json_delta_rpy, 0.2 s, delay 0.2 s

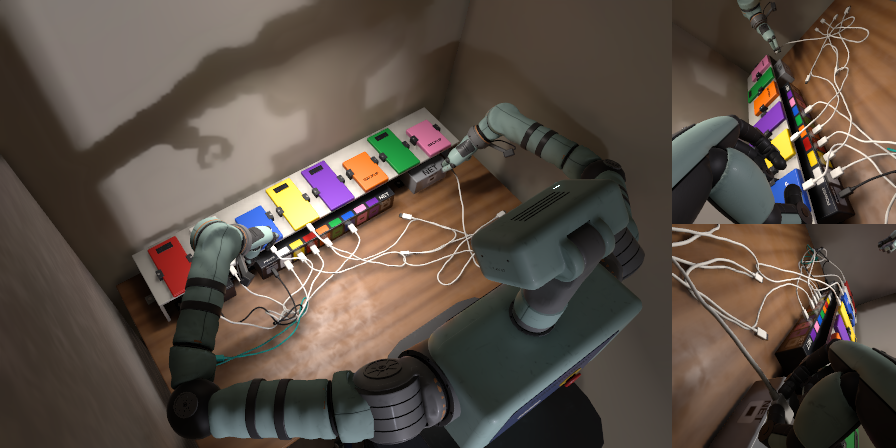R 505 -363 898, 30 0 -95, 0 100 0, 3, tips 15 27 90, 15 48 92, 6 37 53. L 474 227 1042, 9 2 -100, -26 97 0, 9, tips 15 -24 90, 14 -55 92, 5 -36 62. Base. Camera -86 446 2074, 44 -32 -84, -56 -83 2

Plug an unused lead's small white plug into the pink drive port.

{"right": {"grip": 0.00}, "left": {"grip": 0.11}}
